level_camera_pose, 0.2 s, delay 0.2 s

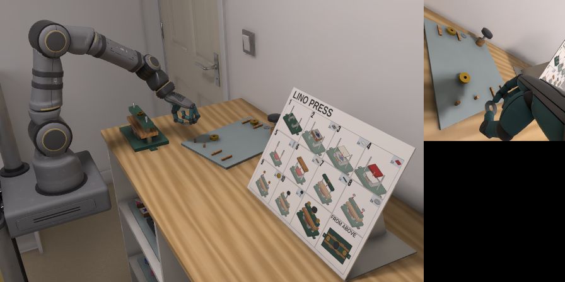R -123 614 1413, 0 100 1, 94 0 -35, 10, tips 14 23 91, 15 54 92, 5 36 55. Base. Camera 1652, -3 43 90, 100 7 0
R469653603500600501594500465010t500500500i500500500m500500500 B500500500

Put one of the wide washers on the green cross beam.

R439645615500600500583500445000t500503498i501495498
